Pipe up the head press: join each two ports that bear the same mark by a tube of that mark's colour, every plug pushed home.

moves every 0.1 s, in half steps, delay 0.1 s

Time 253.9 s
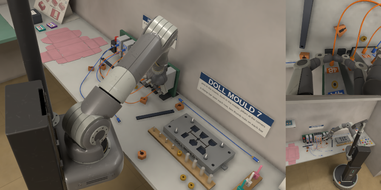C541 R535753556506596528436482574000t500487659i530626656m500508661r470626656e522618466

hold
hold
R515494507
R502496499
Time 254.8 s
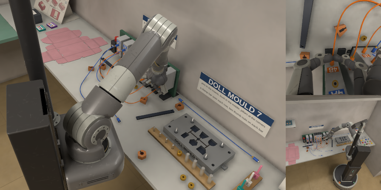C541 R535752555507595529436482574000t500486659i530626656m500508661r470626656e521616466

hold
R500496497t500499498i500499501m500502498r500499501
Rt500490499m500514499
Rt500488498m500517498
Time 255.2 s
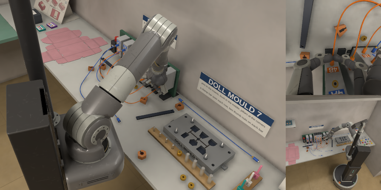C541 R535752555508595529436482574002t500485658i530625656m500510660r470625656e521616466

hold
Rt500496500m500504500
Rt500500501
Rt500502501m500497501
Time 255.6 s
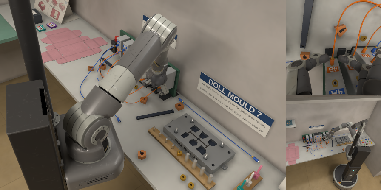C541 R535752555508595530436482574023t500476657i530625657m500522659r470625657e520615466

hold
Rt500501500
R498494497
R494486492
R491480487
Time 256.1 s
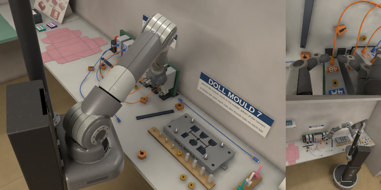C541 R534751555508595530436482574020t500478658i530625657m500521660r470625657e520614465

R486480483
R476478477
R469476471
R462478468498506501500
